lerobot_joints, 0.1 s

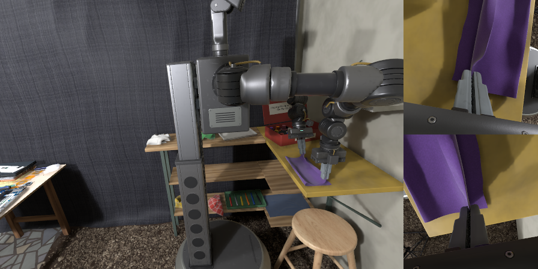R joints 91 18 -120 108 -61 -8 89, 447 -148 40, -1 0 -100, 100 -1 -1, 2. L joints 80 31 -110 108 -39 -7 70, 450 75 42, -1 -50 -87, -100 1 0, 2. Torso joints 747. Base. Camera -5 -902 548, -5 93 -36, 100 2 -8
{"right_j1.pos": 90.6, "right_j2.pos": 17.8, "right_j3.pos": -120.1, "right_j4.pos": 108.4, "right_j5.pos": -61.4, "right_j6.pos": -8.2, "right_j7.pos": 88.6, "right_grip.pos": 2, "left_j1.pos": 79.5, "left_j2.pos": 30.6, "left_j3.pos": -110.3, "left_j4.pos": 108.2, "left_j5.pos": -38.9, "left_j6.pos": -7.1, "left_j7.pos": 69.6, "left_grip.pos": 2, "t1.pos": 746.9, "forward.pos": 0.0, "left.pos": 0.0, "turn_left.pos": 0.0}

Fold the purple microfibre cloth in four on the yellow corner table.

{"right_j1.pos": 89.1, "right_j2.pos": 17.6, "right_j3.pos": -120.7, "right_j4.pos": 105.5, "right_j5.pos": -60.3, "right_j6.pos": -8.5, "right_j7.pos": 86.3, "right_grip.pos": 0, "left_j1.pos": 78.1, "left_j2.pos": 29.7, "left_j3.pos": -110.5, "left_j4.pos": 104.9, "left_j5.pos": -38.1, "left_j6.pos": -6.3, "left_j7.pos": 67.6, "left_grip.pos": 0, "t1.pos": 747.1, "forward.pos": 0.2, "left.pos": 0.0, "turn_left.pos": 0.0}
